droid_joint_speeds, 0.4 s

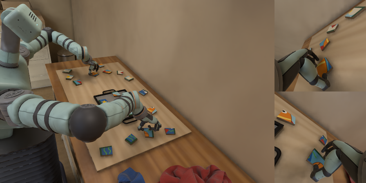R joints 115 86 -108 111 81 -72 108, 589 -350 28, 0 0 -100, 89 -46 0, 29, tips 13 10 91, 13 68 92, 5 36 62. L joints 92 79 -75 124 91 -109 140, 539 275 27, 0 0 -100, -80 -60 0, 30, tips 13 -10 91, 13 -69 92, 5 -37 63. Torso joints 124. Base. Camera 194 -817 627, 46 70 -54, 86 -49 10

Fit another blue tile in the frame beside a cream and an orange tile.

[0.01, 0.01, 0.00, 0.01, 0.01, -0.01, 0.00, 0.63, 0.000, 0.000, 0.000, 0.000, 0.000, 0.000, 0.000, 0.000, 0.000, 0.04, 0.00, -0.10, 0.00, -0.06, 0.07, 0.00, 0.66, 0.001, -0.006, 0.000, 0.001, 0.010, 0.000, 0.000, 0.000, 0.000, -0.003, 0.000, 0.000, 0.000]
